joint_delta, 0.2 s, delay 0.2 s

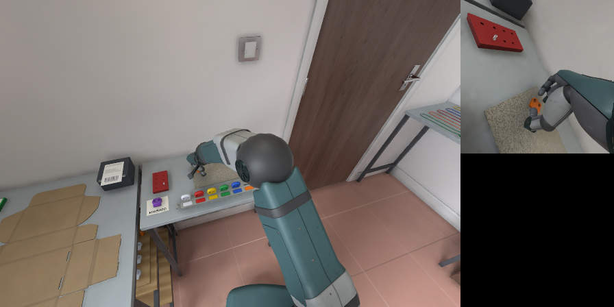R joints -37 41 92 9 -15, 574 399 19, 12 -10 -99, 65 76 0, 20, tips 17 23 107, 17 71 107, 7 44 74. Torso joints 507. Base. Head 7 44. Camera 21 183 683, 71 9 -69, 12 -99 0

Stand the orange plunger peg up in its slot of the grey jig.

R504527475498501501t500500500i500500500m500500500
